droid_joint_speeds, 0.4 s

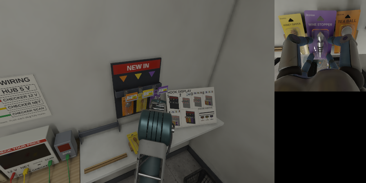R joints -63 75 29 92 -6 53 107, 577 76 77, 10 5 -99, -40 -91 -8, 67, tips 0 -43 156, 43 0 157, 0 43 157, -43 0 157. Torso joints 581. Base. Camera 30 164 728, 87 1 -50, 1 -100 0

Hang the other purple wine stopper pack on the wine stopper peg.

[-0.01, 0.07, -0.06, 0.05, -0.07, -0.05, 0.00, 0.67, 0.000, 0.000, 0.000, 0.000, 0.000, 0.000, 0.000, 0.000, 0.000, 0.000, 0.000, 0.000, 0.000, 0.000, 0.000, 0.000]
